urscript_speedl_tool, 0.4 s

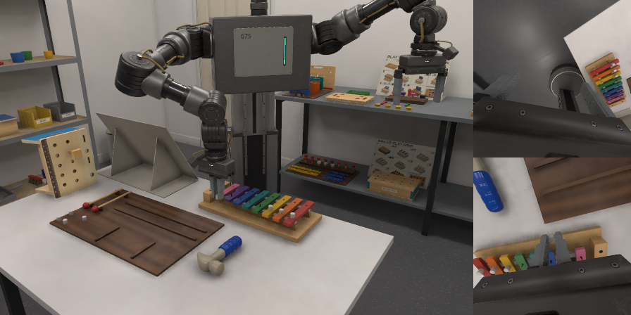R -73 535 1070, 0 100 0, -81 0 59, 13. L 498 243 1049, 0 100 0, -99 0 -14, 110. Base. Camera 643, -1 36 93, 100 3 0

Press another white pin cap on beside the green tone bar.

speedl(in_tool([-0.144, -0.174, 0.008, 0.00, 0.00, 0.00]), a=5) # right
rq_move(255) # right
speedl(in_tool([0.000, 0.000, 0.000, 0.00, 0.00, 0.00]), a=5) # left
rq_move(0) # left
set_base([0.000, 0.000, 0.000])
